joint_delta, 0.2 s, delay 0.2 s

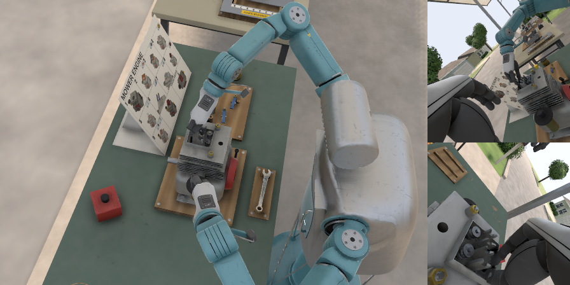R joints 141 41 -114 107 112 -42 -16, 546 -99 1016, 26 -4 -96, 31 95 4, 2, tips 15 35 123, 16 59 126, 7 45 62. L joints 106 65 -53 105 123 -73 -20, 479 211 1127, 13 -32 -94, -35 87 -34, 82, tips 15 2 125, 21 -96 126, 4 -96 125. Torso joints 186. Base. Camera 459 779 2169, 1 -59 -81, -99 -14 9

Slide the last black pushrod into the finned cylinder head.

R509498523481523469488506t500494501i499500500m500500500 Lt500500500i500500500m500499500 B500500500
